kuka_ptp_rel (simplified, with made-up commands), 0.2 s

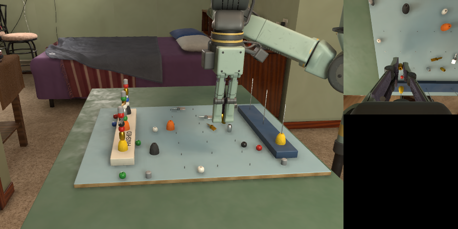R joints 37 107 -71 112 -67 100 -101, 615 160 109, 1 0 -100, 1 -100 0, 10. Torso joints 599. Base. Camera 774 783 355, -7 -93 -37, -100 8 0

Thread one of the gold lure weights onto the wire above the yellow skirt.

PTP_REL {A1 1.71, A2 1.94, A3 4.50, A4 4.71, A5 4.74, A6 0.56, A7 4.77}
GRIP(7.8)
